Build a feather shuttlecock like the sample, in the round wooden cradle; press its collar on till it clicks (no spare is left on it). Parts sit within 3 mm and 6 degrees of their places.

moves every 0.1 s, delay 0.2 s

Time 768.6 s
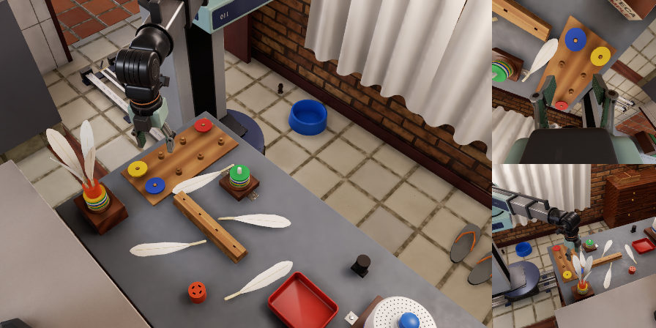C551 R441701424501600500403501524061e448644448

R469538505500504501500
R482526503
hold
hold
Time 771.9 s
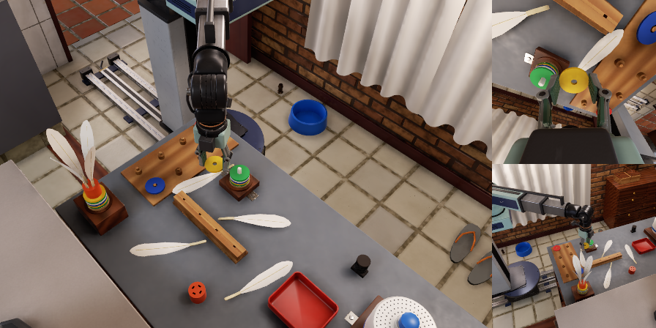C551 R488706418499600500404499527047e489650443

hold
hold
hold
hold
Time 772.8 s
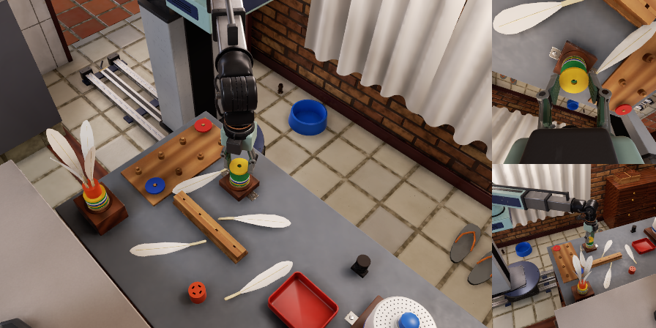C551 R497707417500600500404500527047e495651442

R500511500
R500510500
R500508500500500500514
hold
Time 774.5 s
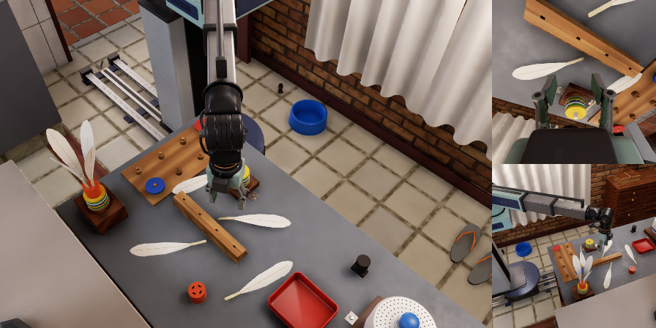C551 R489710388500600500404500528057e487654409

R477500426
R476500426
R477501428500500500500
R481504438
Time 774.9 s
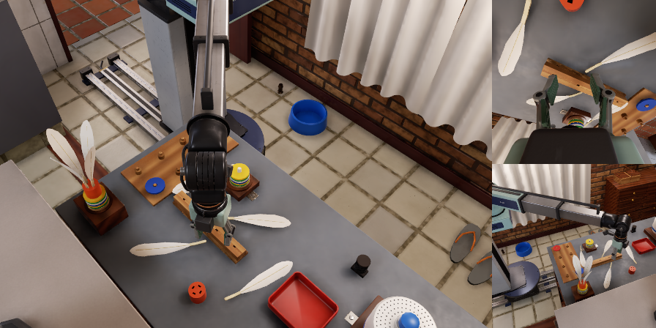C551 R480710361500600500404500528054e480654386

R485507452500500500497
R490507470
hold
hold
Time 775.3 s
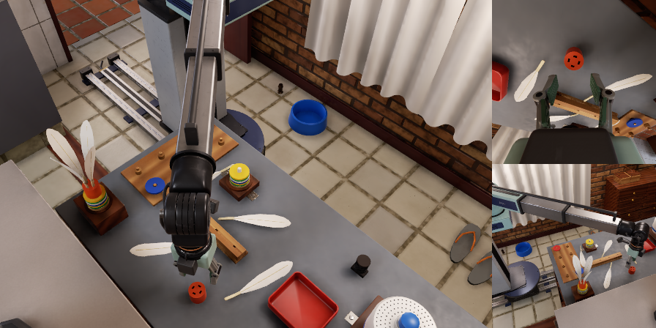C551 R476712345500600500404500528053e476655369

hold
hold
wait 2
R501514500
R501528500
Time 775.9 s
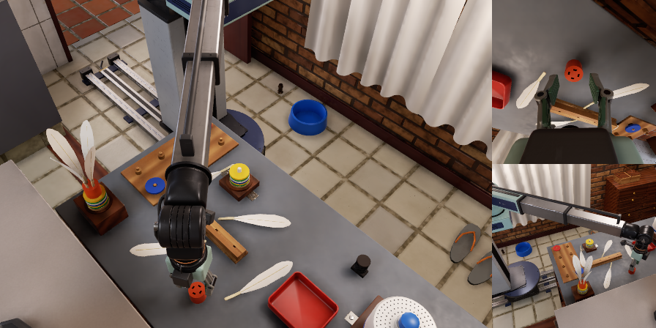C551 R475712343500600500404500528051e475655368

R501533500
R501527500
hold
hold
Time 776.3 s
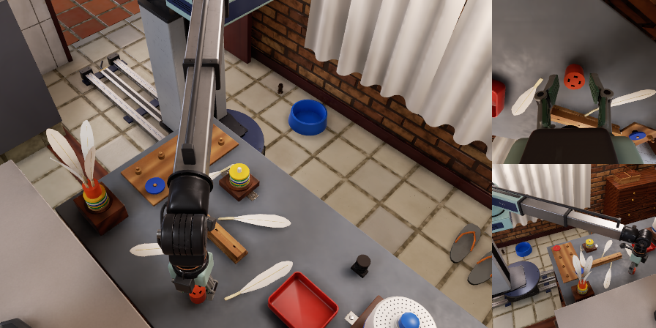C551 R475721343500600500404500528051e475663368

R500502500
R500501500500500500460
R500501500500500500460
R500500500500500500460
R500500500500500500460
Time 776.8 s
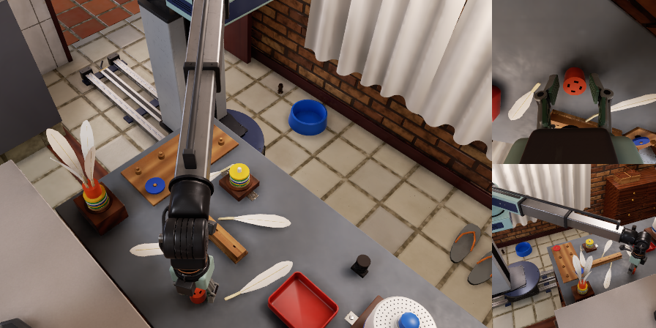C551 R475723343500600500404500528051e476665368

R500500500500500500465
hold
R500498501
R501488505500499500500
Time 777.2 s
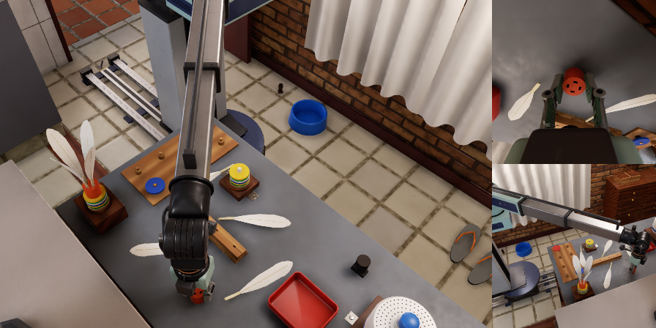C551 R475723343500600500404500528034e476665368

R504478512500497500500
R509474530500493500500
R515478548500488500500
R519482562500485500500
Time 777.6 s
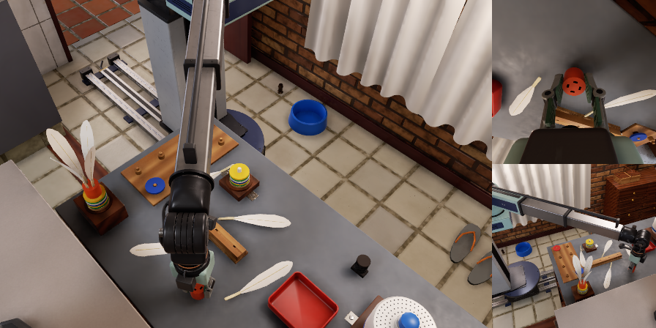C551 R477717348500600500403500524034e477660371

R521484569500483500500
R522484571500482500500
R522485571500482500500
R522485571501482500500
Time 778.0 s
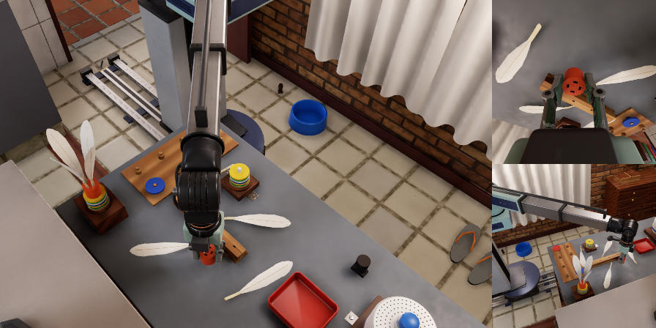C551 R483711369500600499400500506034e482655392

R522485571501482500500
R522485571501482500500
R522485571500482500500
R522485571500482500500
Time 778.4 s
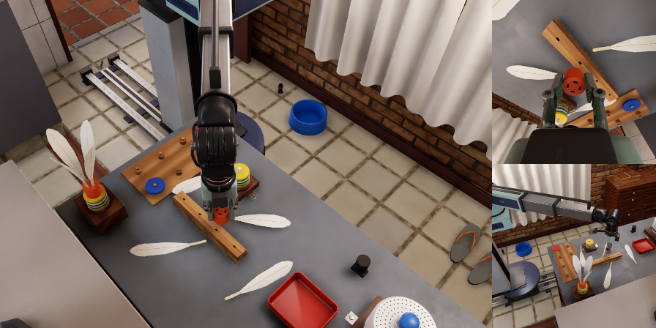C551 R489707389500600500401500488034e488651414

R521486569500483500500
R518493558501485500500
R513499544501489500500
R507502526
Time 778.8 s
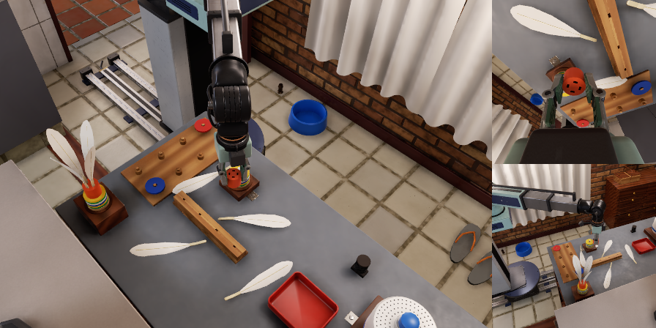C551 R495703410500600500405500470034e493647436

R504502513500497499500
hold
hold
hold
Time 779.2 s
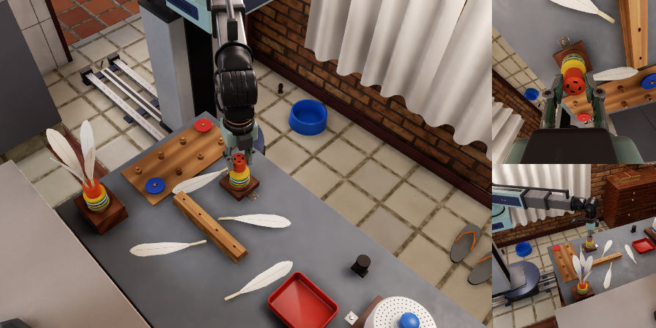C551 R497703417500600500406500465034e495648442

hold
R500501500500499500500
R500503499
R500505499
R500507500500499500500
R500508500
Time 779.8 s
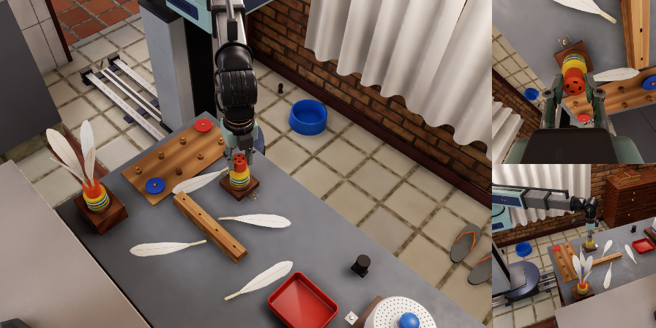C551 R497704417500600500407500464034e495648442

R500509500
R500509500
R500509500
R500509500
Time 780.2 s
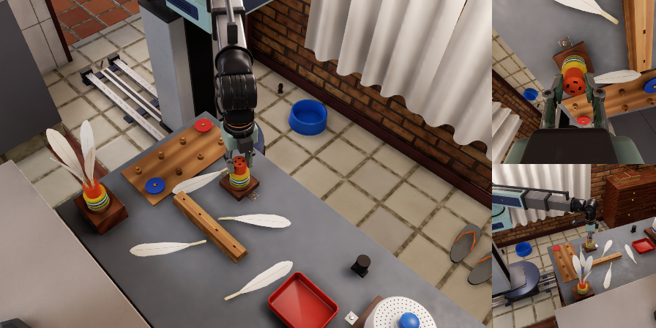C551 R497707417500600500407500463034e495651442

R500511500
R500513500
R500515500
R500516500
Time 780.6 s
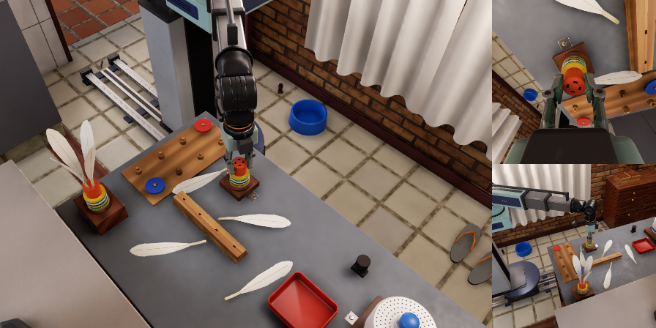C551 R497707417500600499407500463034e495651442

R500514500
R500508500
R500501500501500500500
R500499500
R500497500
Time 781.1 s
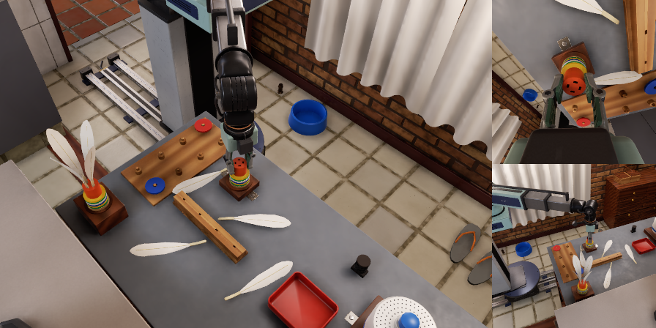C551 R497708417500600499407500463034e495651442

hold
hold
hold
hold
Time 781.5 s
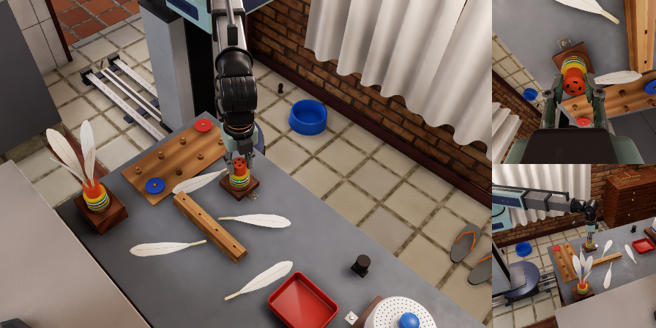C551 R497707417500600500407500463034e495651442

hold
hold
R500501500500500500517
hold
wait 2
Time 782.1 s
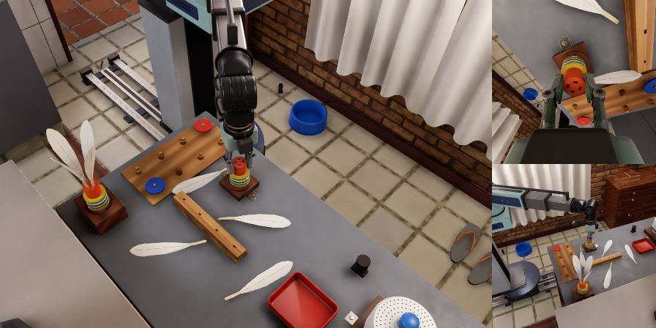C551 R497707417500600500407500463044e495651442

hold
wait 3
R502488497500496500500
R505478493500492501500
R508481487500485501500
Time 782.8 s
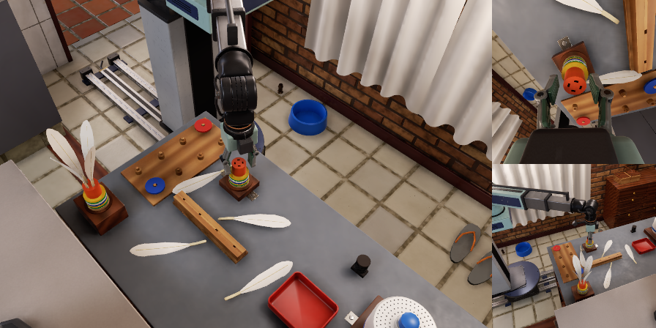C551 R497706417500600500407500462052e495650442

R511493482501480501497
R512505479501477501500
R512510478501475501500
R512512478501475501500
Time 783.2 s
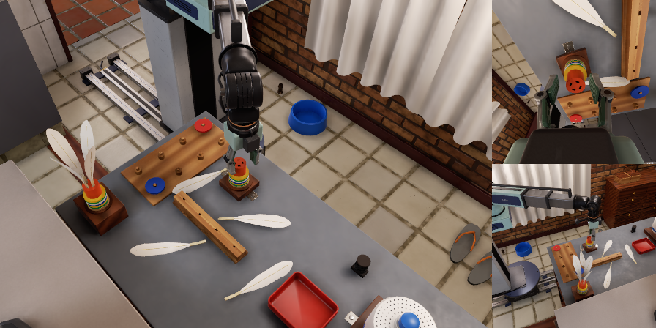C551 R501703411499600501418500443049e498647437

R513512478501474501500
R513513478500474501500
R514513478500474501497
R513513478500475501500
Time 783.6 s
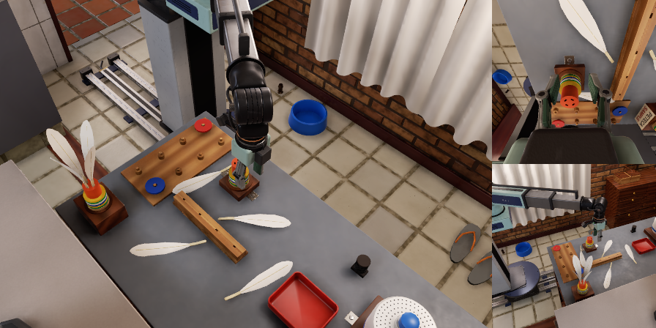C551 R505707404498600501437499422046e502650429

R513512477501475501500
R513512477501475501500
R513512478501474501500
R513513478500474501500
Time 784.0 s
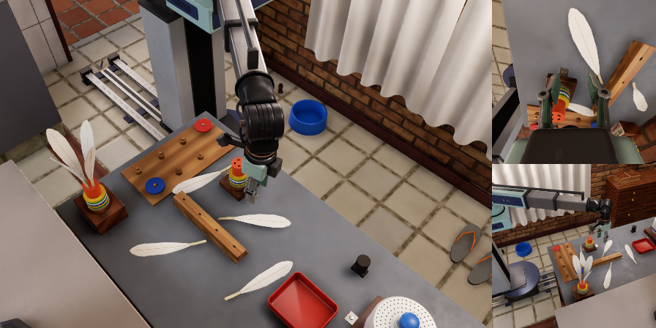C551 R508710398496600501457499410046e507653422

R513513479500475501497
R511515481500478501500
R509515485500483501500
R505512490500489500500
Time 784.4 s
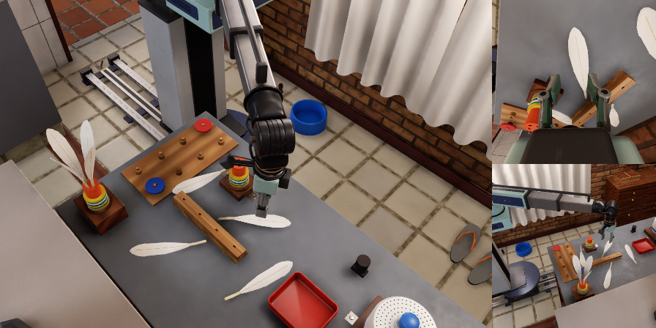C551 R513715391495600500486499401043e511657416

hold
R501503498
hold
hold
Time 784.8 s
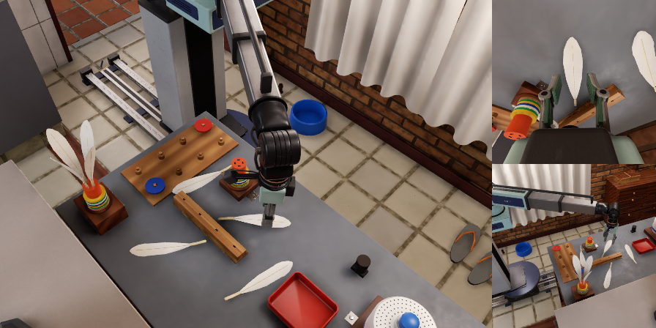C551 R514717389495600500493500400043e512660414

R499512501501500500500
R498521501
R498523501
R499517500
R499511501
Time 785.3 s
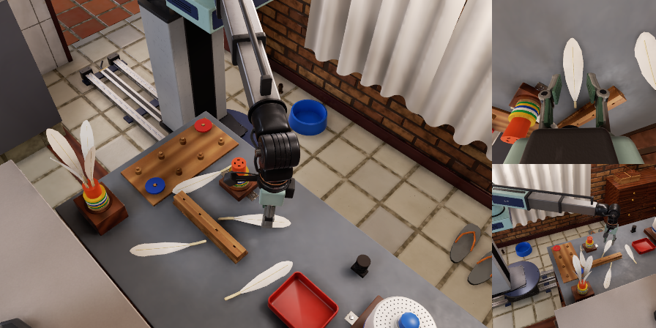C551 R514721389495600501493500400043e512664413

R500508501
R500506500
R500503500
hold
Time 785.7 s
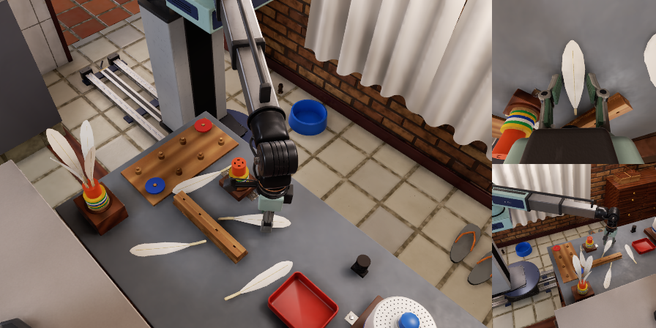C551 R513725389495600501493500400043e512667414

R500500500500500501491
hold
R501500500
R501500500500500500500
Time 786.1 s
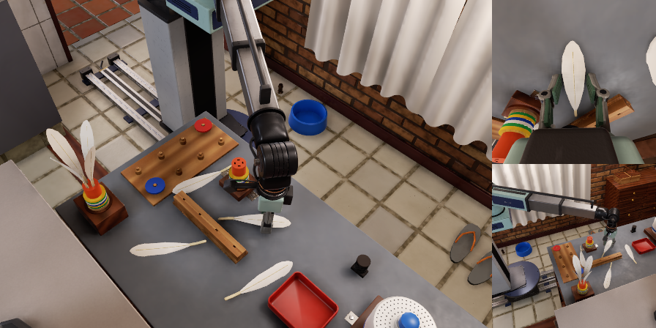C551 R513725389494600501493500400038e512667413

hold
R501500500500500500497
hold
hold
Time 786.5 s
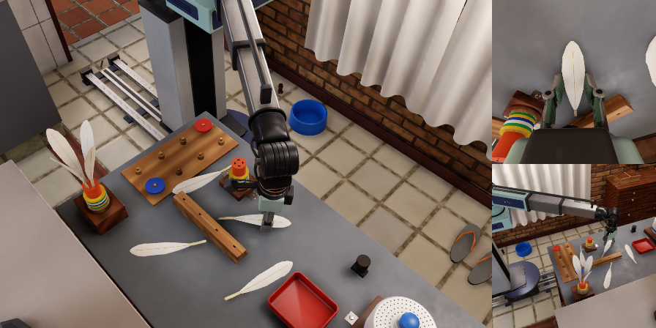C551 R514725389494600501493500400033e512667414

hold
hold
R501501500
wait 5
R500500500
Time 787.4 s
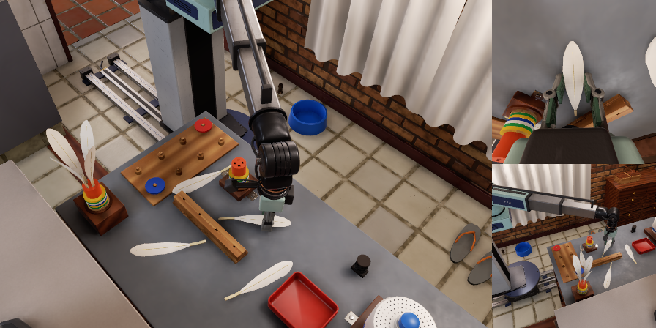C551 R514725389494600500493500400031e513667414

R500495500
R500488500
R500476500
R500468500
R500473500
hold
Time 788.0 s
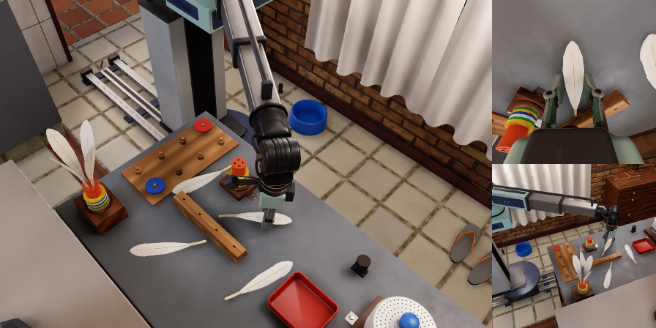C551 R514718389494600501493500400031e513662414

hold
hold
hold
R498484503496505495500
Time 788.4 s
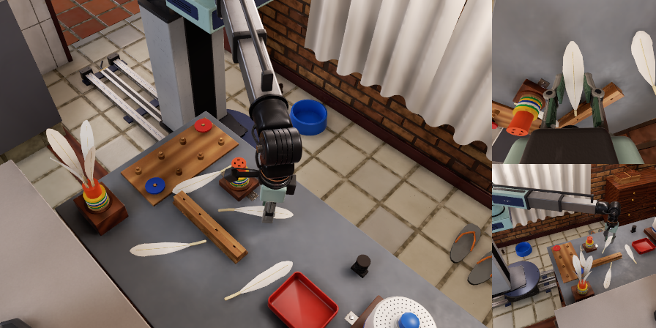C551 R514716389494600501493500400031e513658414

R496470507492510491500
R493458510488515487500
R493455511486516486500
R493457511486517485500
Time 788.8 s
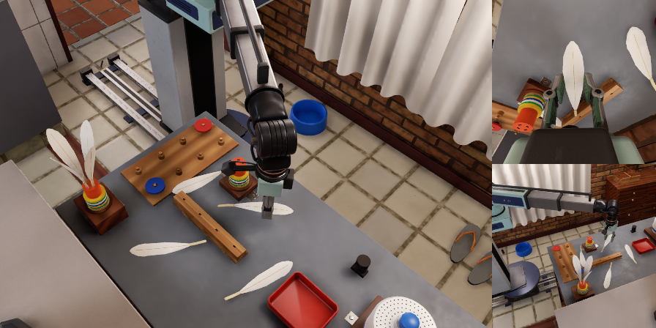C551 R513708391501600494485495401031e508652419

R493459511486517485500
R492461511486517485500
R492463511485517485500
R493466511485517486500
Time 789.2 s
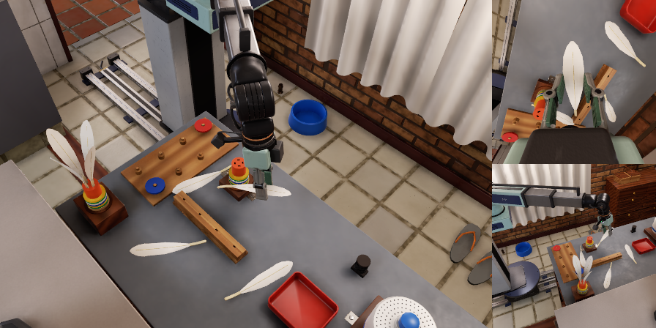C551 R511695394515596478465484408031e499642432

R492468511486517486500
R492471511486517485500
R492473510486517485500
R492474511485517485500
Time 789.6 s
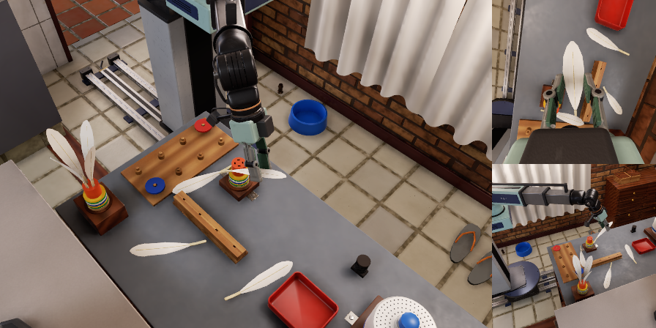C551 R508685398523589460446478419031e493637445

R492476511485517486500
R492479511486517486500
R492482511486517485500
R491484511486517485500
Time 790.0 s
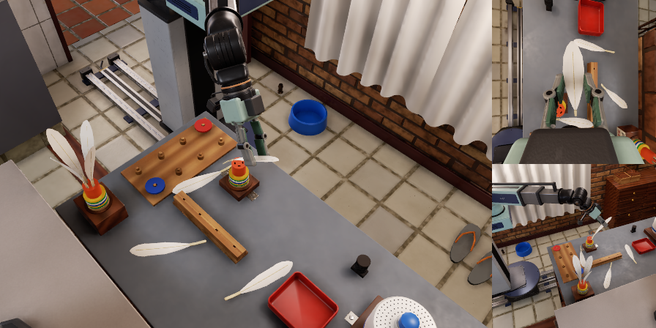C551 R505676401528575440426476437031e488637459

R491486511485517485500
R491488511485518486500
R491490511486518486500
R491492512486517486500
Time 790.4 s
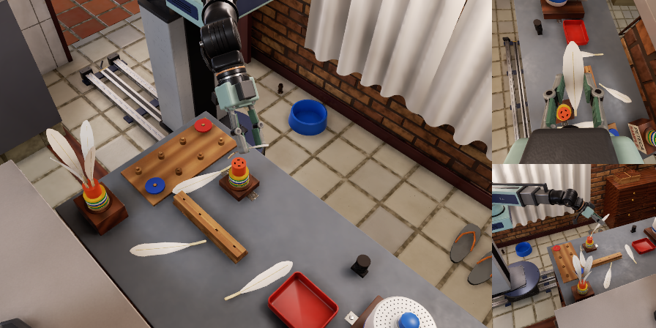C551 R503672404526562426414480453031e486640471

R491494512486517485500
R491498512485517485500
R491501512485517486500
R492508510487515487500
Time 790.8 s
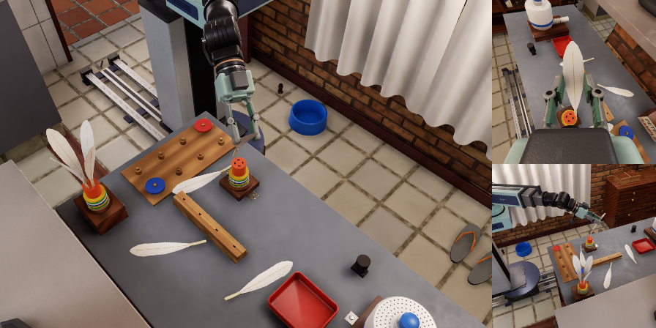C551 R500670408520546413404489473031e487646482

R493515509489513489500
R496516506
R498513503
hold
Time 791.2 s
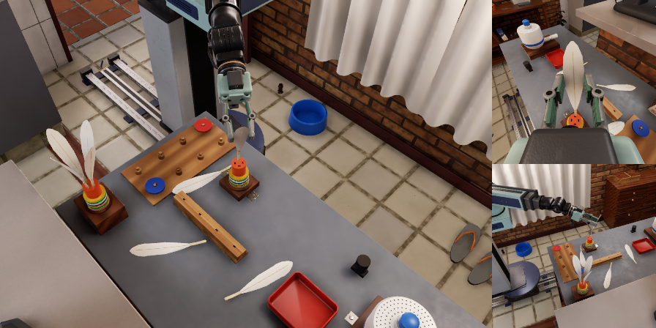C551 R498674411511533406401499488031e489655489

hold
R500502500
hold
hold
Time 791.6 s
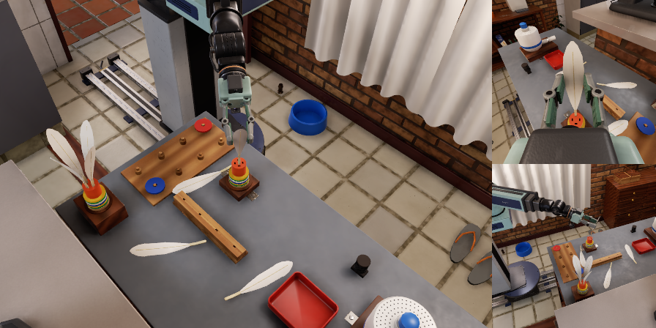C551 R497676411510532406401500489031e489657490

hold
R500501500
hold
hold
R500501500
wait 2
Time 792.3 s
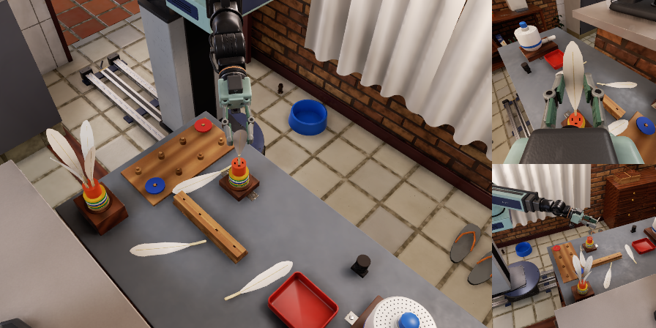C551 R497676411510532406401500489031e489657490

hold
R500500499
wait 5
R500502499
R500504499
hold
hold
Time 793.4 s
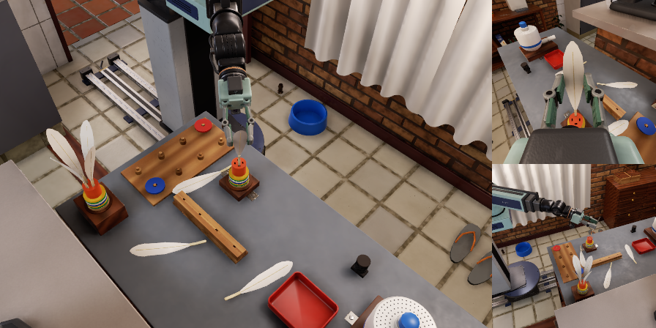C551 R497677411510532406401500489031e489658489

hold
hold
R500508500
R500514500
R500514500
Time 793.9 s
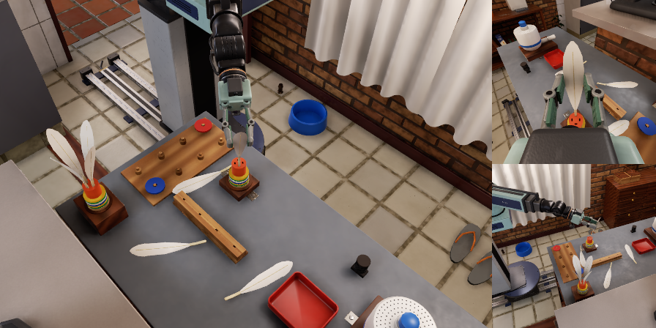C551 R497678411510532406401500489031e489658489

R500509500
hold
hold
hold
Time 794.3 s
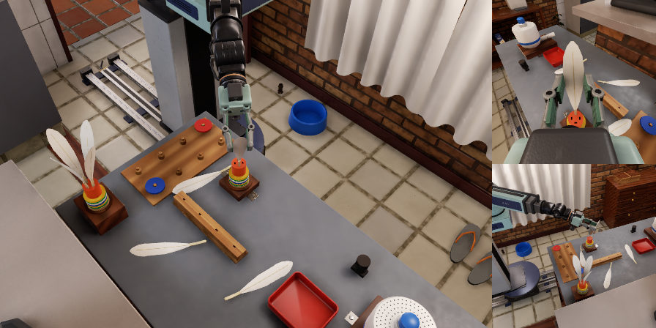C551 R497681411510532406401500489031e489661489

R500500500500500500506
hold
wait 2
R500498501
R499486502
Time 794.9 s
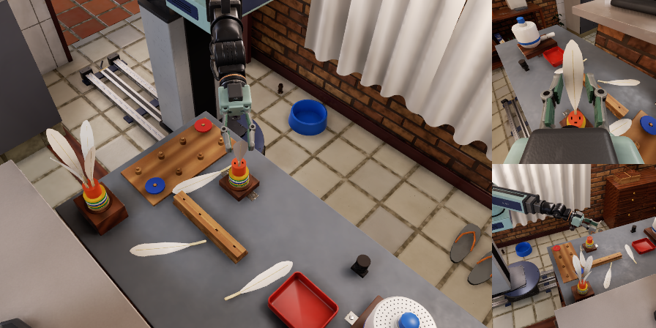C551 R497681411510532406401500489037e489661489

R499471502500501499500
R499457493503504498500
R499449481506508497500
R498448468510513495500
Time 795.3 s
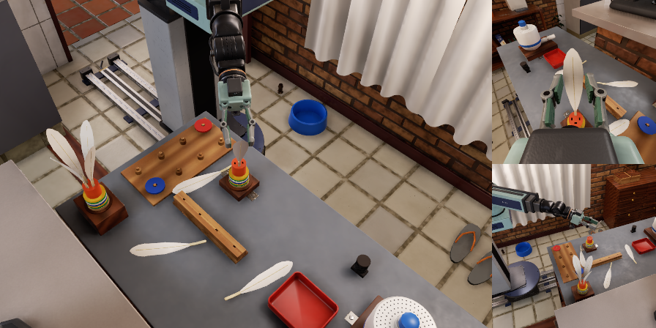C551 R497672410509533406400501491037e489656489

R497450459512517494500
R497457455513519493500
R498466454514520493500
R499477455514520493500
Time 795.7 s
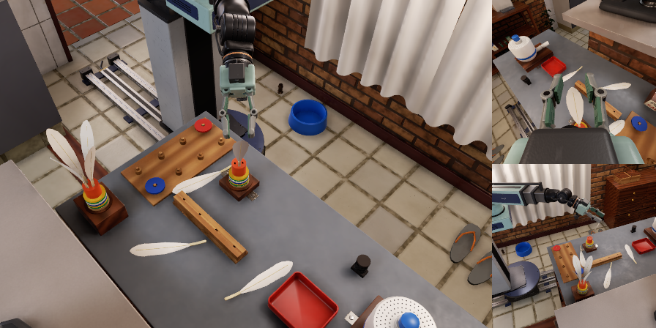C551 R497659400498543410400507506037e495638475

R500486457515520493500
R501496458515520493500
R503505459515520493500
R505515461514519493500
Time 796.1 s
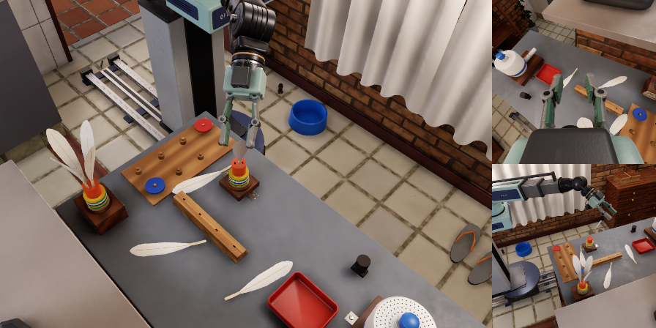C551 R497653384482560422406512531037e502625455

R506524462514519492500
R506535463515519492500
R507543464515519492500
R509552465515519493500
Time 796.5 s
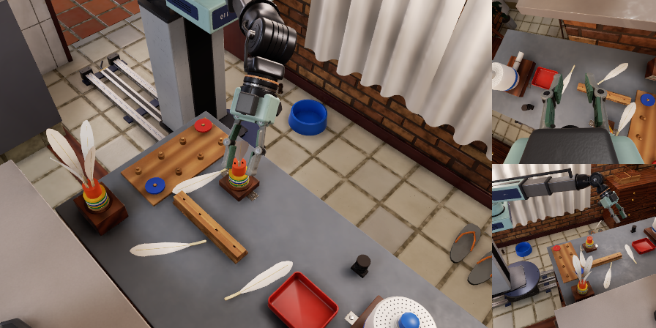C551 R499661372472573437416513552037e509623435

R510558467515519493500
R511564469514518494500
R512567471513517494500
R512569474512515494500
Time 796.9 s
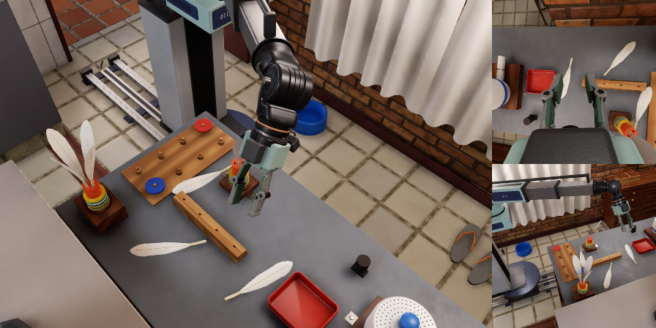C551 R501676363467583454427509568037e515633413

R512569476511514494500
R511569478510513495500
R511569480510513495500
R509561484508510496500
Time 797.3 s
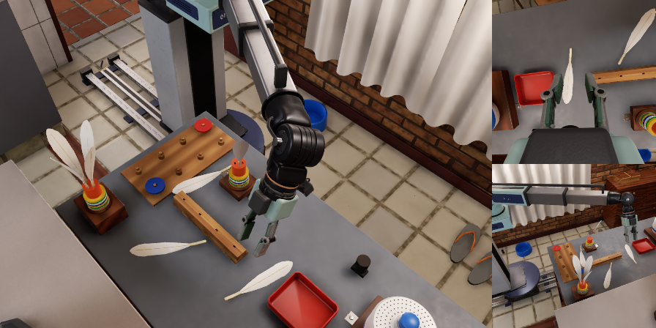C551 R505701354466590472441504581037e519648396

R506549488506507497500
R503531494503504498500
R502516497
hold
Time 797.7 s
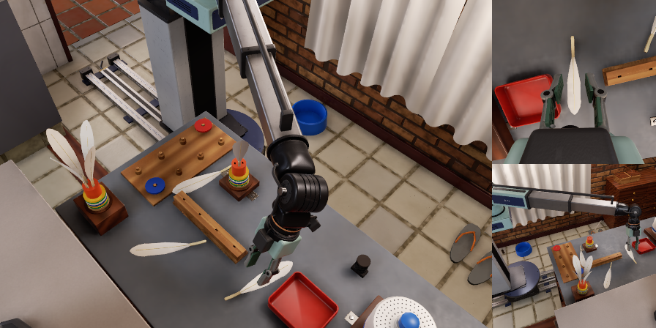C551 R507715350467592480448500585037e521662386

hold
R500500500
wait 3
R499511500
R498520500501500500500
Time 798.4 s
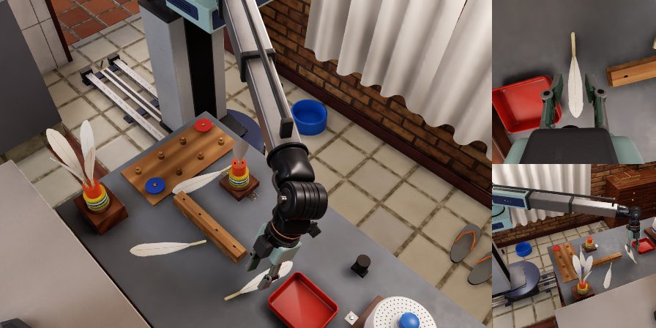C551 R508717350468593480448500586037e521663386

R498522499
R498517499
R499512500
R500508500500500500489
